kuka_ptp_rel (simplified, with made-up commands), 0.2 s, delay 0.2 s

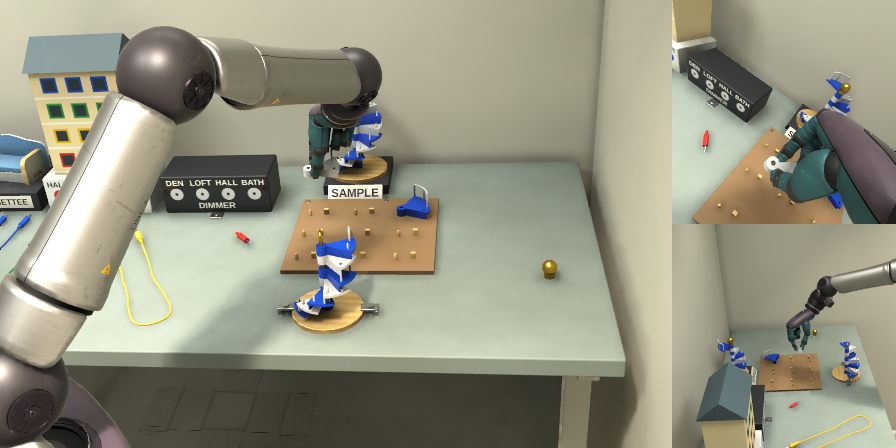R joints -5 43 14 67 35 52 -58, 633 264 952, -16 19 -97, 54 84 7, 0, tips 15 36 124, 16 56 125, 7 44 66, -10 42 59, -22 40 54. Torso joints 589. Base. Camera -50 -759 1549, 50 71 -50, 79 -61 -8

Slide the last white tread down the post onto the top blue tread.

PTP_REL {A1 5.30, A2 -2.71, A3 1.29, A4 3.72, A5 0.17, A6 4.85, A7 -6.95}
GRIP(0.5)
SET_middle({middle_x 0.0, middle_y 0.6, middle_z -0.9})
SET_ring({ring_x -0.2, ring_y 0.5, ring_z -1.2})
